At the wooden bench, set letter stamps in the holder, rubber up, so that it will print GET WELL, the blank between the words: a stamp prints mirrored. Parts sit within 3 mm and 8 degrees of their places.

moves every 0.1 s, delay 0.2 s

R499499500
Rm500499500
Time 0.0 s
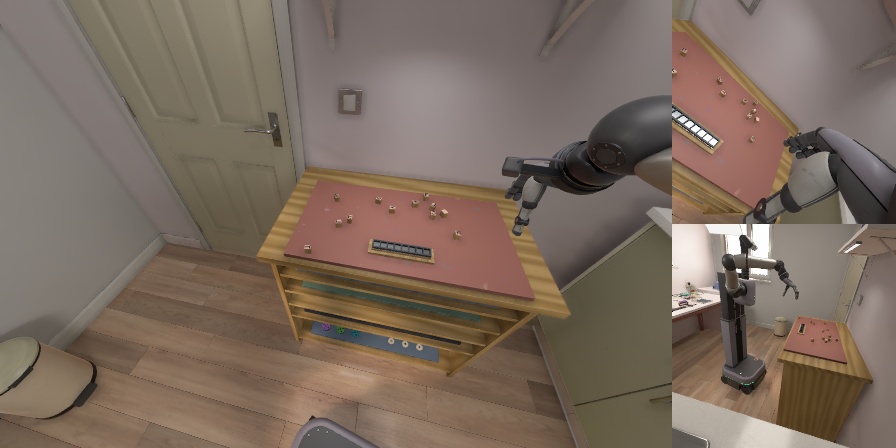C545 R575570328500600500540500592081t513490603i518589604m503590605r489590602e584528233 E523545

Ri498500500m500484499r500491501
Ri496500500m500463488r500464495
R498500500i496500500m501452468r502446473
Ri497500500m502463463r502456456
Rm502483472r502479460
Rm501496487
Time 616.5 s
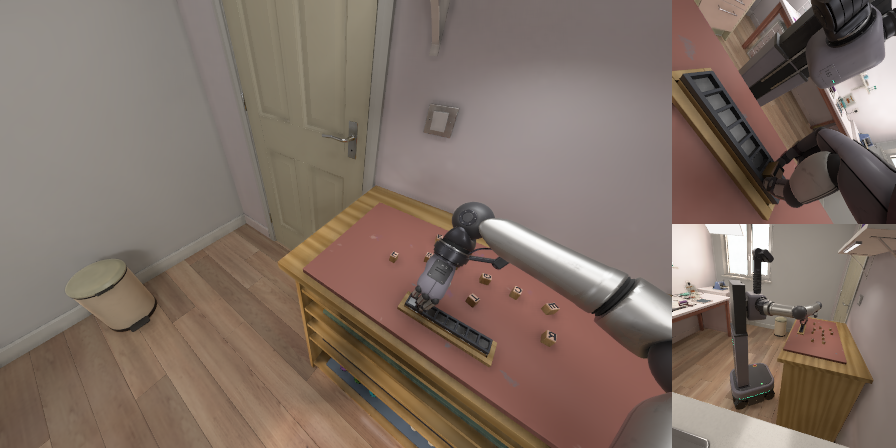C540 R544615321490599512438503422008t513524604i513551605m505538553r492536547e595570272 E500540

Rt502517494i501487495
hold
hold
Rt503519494i503485495
Rt502522492i503482493
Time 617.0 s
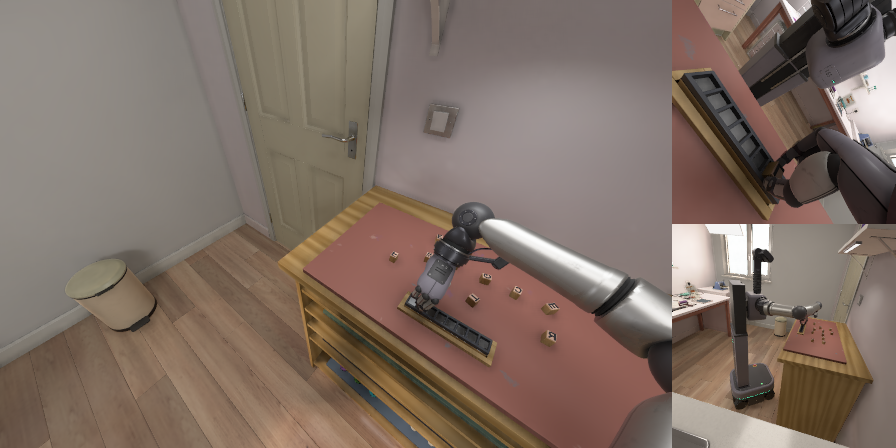C540 R544615321490599512438503422008t513524604i513551605m505538553r492536547e595570272 E500540

Rt503522492i504481493
Ri503481493
Rt502521492i502482493
hold
Rt502519493i502484494
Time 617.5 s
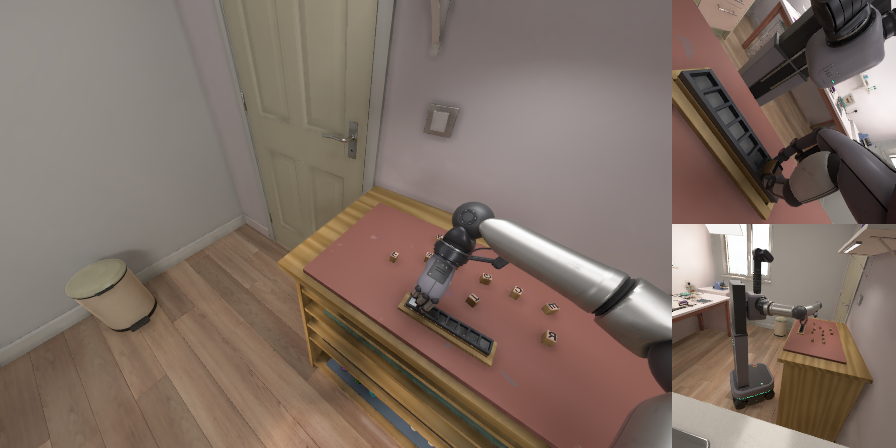C540 R544615321490599512438503422007t515525604i518551605m505538553r492536547e595570272 E500540

Rt503518494
Ri502485495
Rt502518494i501486495
Rt502517494
Ri502487495
Rt503516495
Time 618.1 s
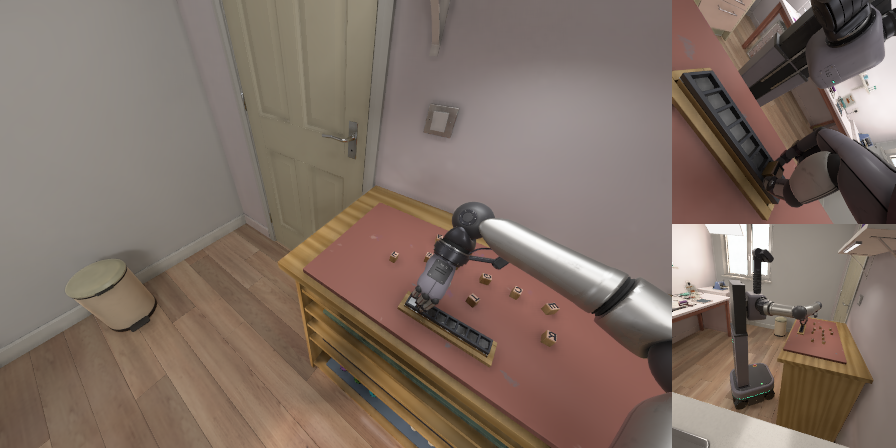C540 R544615321490599512438503422008t513525604i513551605m505538553r492536547e595570272 E500540

Rt503517494i502486495
Rt503519493i503483494
Rt503522492i503481493
Rt503523491i503480492
Rt503522492
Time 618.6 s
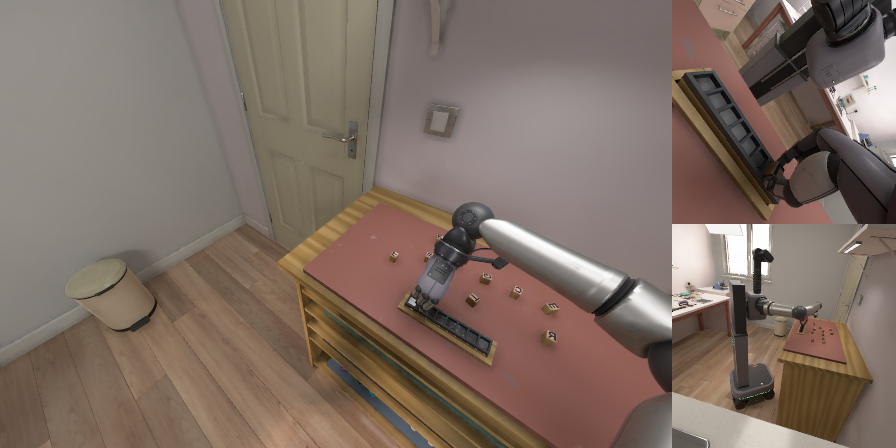C540 R544615321490599512438503422007t513525604i513552605m505538553r492536547e595570272 E500540

Rt503521492i503481493
Rt503520493i503482493
Ri503483494
Rt503519493i503484494
Rt503518494
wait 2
Ri503485495
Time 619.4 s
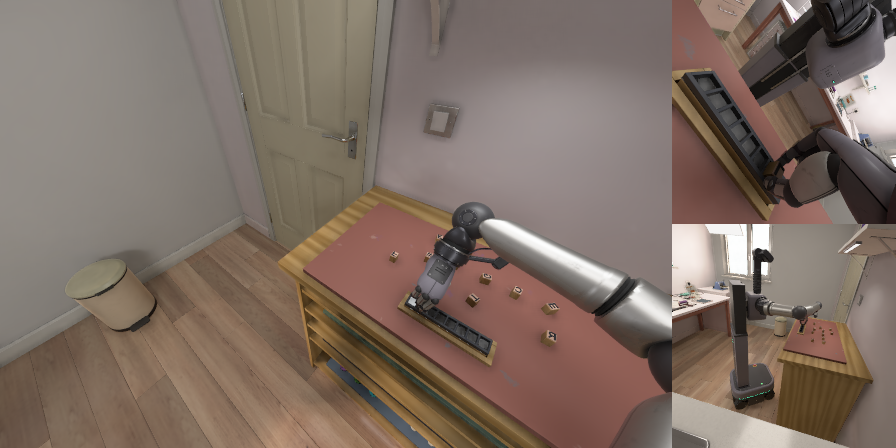C540 R544615321490599512438503422007t513525604i513552605m505538553r492536547e595570272 E500540

hold
hold
hold
hold
hold
